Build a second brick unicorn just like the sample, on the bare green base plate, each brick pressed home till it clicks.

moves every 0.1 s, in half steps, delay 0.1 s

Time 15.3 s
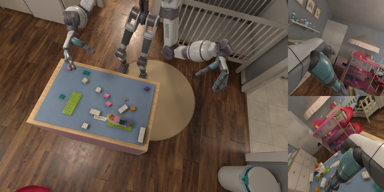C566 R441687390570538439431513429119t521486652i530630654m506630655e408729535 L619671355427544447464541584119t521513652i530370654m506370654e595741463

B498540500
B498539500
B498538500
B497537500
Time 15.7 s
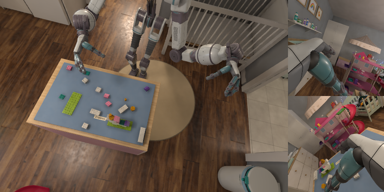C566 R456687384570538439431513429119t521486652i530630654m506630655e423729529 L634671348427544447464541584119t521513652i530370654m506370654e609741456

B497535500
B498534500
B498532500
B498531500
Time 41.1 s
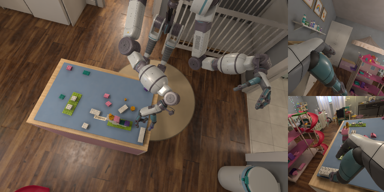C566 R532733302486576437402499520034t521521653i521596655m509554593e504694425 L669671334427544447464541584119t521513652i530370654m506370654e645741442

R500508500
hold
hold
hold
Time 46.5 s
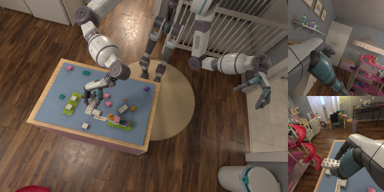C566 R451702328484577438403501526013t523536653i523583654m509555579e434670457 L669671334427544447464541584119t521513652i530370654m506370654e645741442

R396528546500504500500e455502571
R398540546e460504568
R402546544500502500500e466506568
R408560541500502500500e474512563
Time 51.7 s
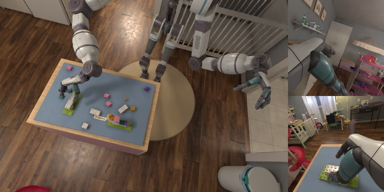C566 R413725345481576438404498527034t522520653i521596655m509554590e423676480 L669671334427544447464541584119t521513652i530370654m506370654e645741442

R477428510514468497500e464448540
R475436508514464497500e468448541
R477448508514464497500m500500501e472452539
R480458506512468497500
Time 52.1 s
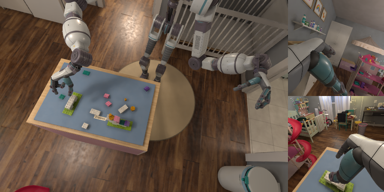C566 R408710347498583444400499501034t521520653i521596655m509554592e414663489 L669671334427544447464541584119t521513652i530370654m506370654e645741442

R483472508510474499500
R486480505508482499500
R492488503506488499500
R496496500502492500500
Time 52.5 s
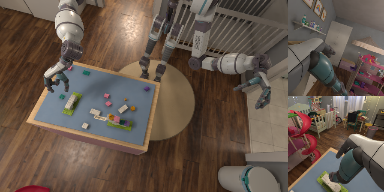C566 R406705348506586449401500488034t521520653i521596655m509554593e412659493 L669671334427544447464541584119t521513652i530370654m506370654e645741442

hold
R500500500500500500500
hold
hold
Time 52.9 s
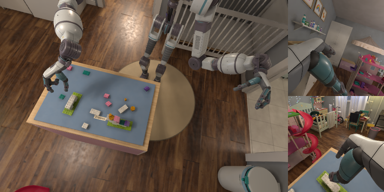C566 R406705348507586450401499486034t521520653i521596655m509554593e412658493 L669671334427544447464541584119t521513652i530370654m506370654e645741442

hold
hold
R500502500
hold
R500502500
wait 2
Rt500499500i500501500
Rt500492502i500510502
Rt500480502i500519501
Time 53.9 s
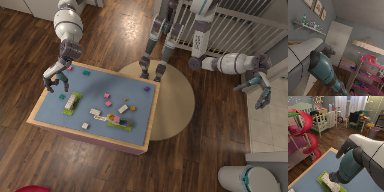C566 R406705348507586450401499486035t521520653i521597655m509554593e412659493 L669671334427544447464541584119t521513652i530370654m506370654e645741442

Rt500472499i500528498
Rt500476497i500521497
Ri500513497
hold
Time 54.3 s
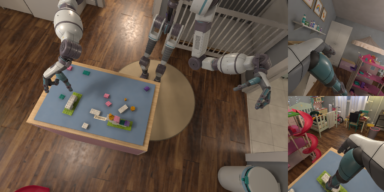C566 R406705348507586450401499486081t521489653i521627654m509554593e412659493 L669671334427544447464541584119t521513652i530370654m506370654e645741442

hold
Ri501500500
R498504500502496500500t500503501i500497501
R494510503504490500500t500506501i500494502
R486518503506482501500t500509501i500491501
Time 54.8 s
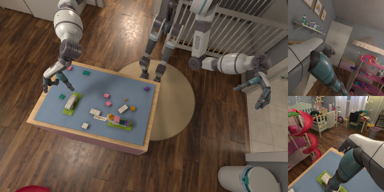C566 R406705348507586450401499485084t521487652i521629653m509554593e412659493 L669671334427544447464541584119t521513652i530370654m506370654e645741442

R480526506508472503500t500510500i500489501
R478532506510468503500t500510500i500490500
R479534508512466503500t500510500i500491500e494488517
R479534508513466505500t500510500i500490500e495486513
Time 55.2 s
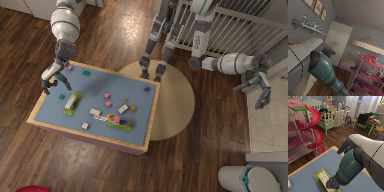C566 R403710349514589457405499468064t521500653i521615655m509554593e411658496 L669671334427544447464541584119t521513652i530370654m506370654e645741442

R479532508511464505500t500510499i500490496
R482534506511464505500t501510493i501490490
R481536508511466505500t502511486i501494492
R480534506509466507500t501505493i501496492
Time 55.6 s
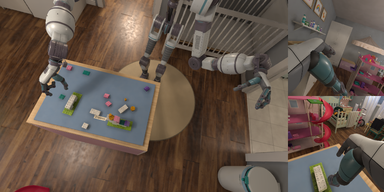C566 R399717351520593469416499446043t522513651i522600650m509554593e410656498 L669671334427544447464541584119t521513652i530370654m506370654e645741442

R480536506509466507500t500501496i501497494
R482536506509466507500t500502496i499500501
R482536506509466509500t499502496i500500499
R483538508507466509500t500501497i500499498e501498490
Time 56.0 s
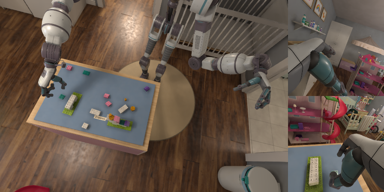C566 R395724353521596480432500427035t523520642i523596642m509554593e410656497 L669671334427544447464541584119t521513652i530370654m506370654e645741442

R483540508507466509500
R483536508507468509500i500500499
R486532505505474510500
R490530505503480508500
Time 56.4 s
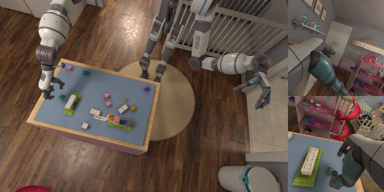C566 R391733355518598490453500412033t523521639i523596641m509554593e411657494 L669671334427544447464541584119t521513652i530370654m506370654e645741442

R494528505502486504500
R496520502502490502500
hold
hold
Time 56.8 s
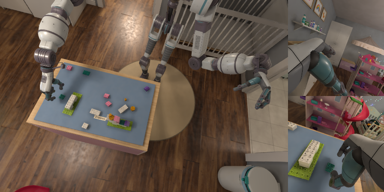C566 R390738356516599493461500408034t523521639i523596641m509554593e412659493 L669671334427544447464541584119t521513652i530370654m506370654e645741442

hold
hold
hold
R504518500t501501497i501498497
R508536497t501505495i501495495
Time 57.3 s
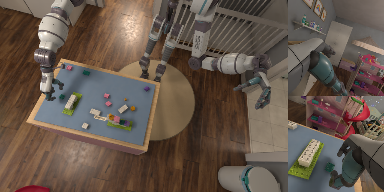C566 R390739356516599493462500408033t523521638i523595640m509554593e412659493 L669671334427544447464541584119t521513652i530370654m506370654e645741442

R510552497500498498500
R510550495t500501500i500501500
R508544497t500502501i500497500m500500498
R506530497t500498500i500500499m499500500e505508491
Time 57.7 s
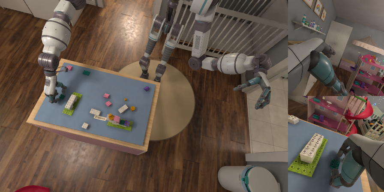C566 R392749355517598493462500407027t524525635i524592637m509554593e414664490 L669671334427544447464541584119t521513652i530370654m506370654e645741442

R502516500t500501498i500498498
Rt501506497i501495497m500500499
Rt501512497i502489497m501499496
Rt501500501i500501501m500500501
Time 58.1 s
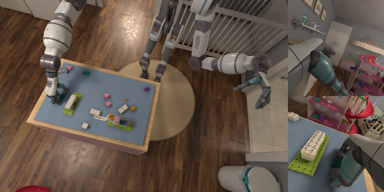C566 R393751355517598493462500407018t524531632i526585633m509554591e415664490 L670671334427544447464541584119t521513652i530370654m506370654e645741442

Rt500497502i500502502
Rt500499502i500499502
Rt499502501
Rt499504500i500495500
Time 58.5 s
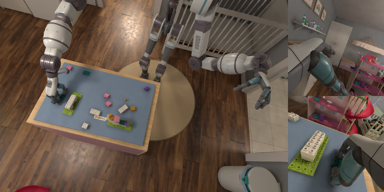C566 R393750355516598493462500407017t524531633i526584635m508554593e415664490 L670671334427544447464541584119t521513652i530370654m506370654e645741442

Rt499505500i500495500
Rt500503500i500495500
Rt500498500i500499500
Rt500500499i500498498m500500498
Rt501501499m501499496
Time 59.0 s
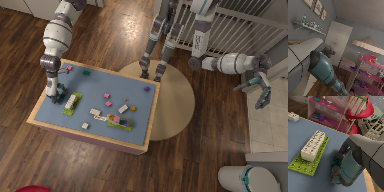C566 R393750355516598493462500407014t524533633i526580635m508554593e415664490 L669671334427544447464541584119t521513652i530370654m506370654e645741442

Rt501503499i501497499
Rm500500496
Rt500502500m500500496
Rm500500496
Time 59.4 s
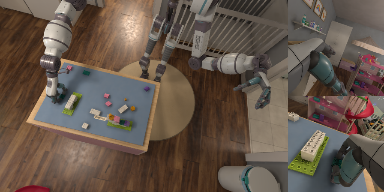C566 R393751355516598493462500407013t525534633i526581635m509554588e415664490 L669671334427544447464541584119t521513652i530370654m506370654e645741442

Rm500500496
hold
R500496500m500501497
R500488500
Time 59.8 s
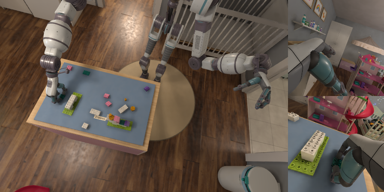C566 R393750355516598493462500407013t525534633i526581635m509554584e415664490 L669671334427544447464541584119t521513652i530370654m506370654e645741442

R500480498t500503499i500496499m500501498
R500476498500502500500t500502499
R504468500500510500500i500497499m500500501
R508462499500518500500m500500502
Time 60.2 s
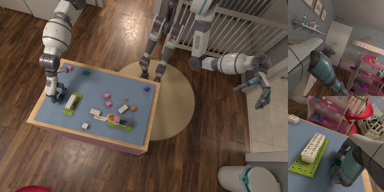C566 R393747355516598493461500408013t525534633i526580635m509555581e414662491 L669671334427544447464541584119t521513652i530370654m506370654e645741442

R514462497498528500500m500500503
R518468494500536500500
R522476494500540500500
R519476492500540502500e499492492
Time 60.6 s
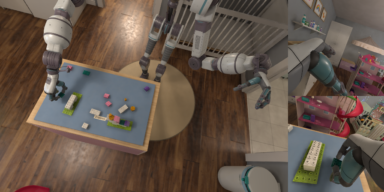C566 R396739354515598489443500418013t525534633i526580635m509555584e412660493 L669671334427544447464541584119t521513652i530370654m506370654e645741442

R519482492500540502500i501496499
R519482492500540502500t500503499m500500499
R522488494500540500500m500500498
R524488494500540500500m500500497
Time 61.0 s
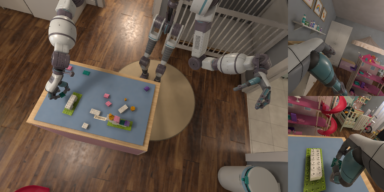C566 R399735353510598486422499437013t525534633i526580636m509555584e413660490 L669671334427544447464541584119t521513652i530370654m506370654e645741442

R521488492502540500500
R523490492502538500500e512502461
R523492492502538500500e514502458
R521494492502540502500e518504456
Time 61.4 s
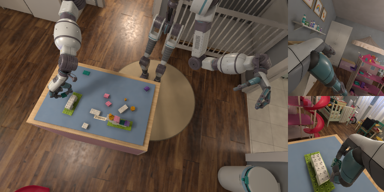C566 R404733351507598483408500461013t525534634i526580636m509555581e416661484 L669671334427544447464541584119t521513652i530370654m506370654e645741442

R523496492502540500500
R521498492502540500500
R522500494502540500500
R524500494502540502500
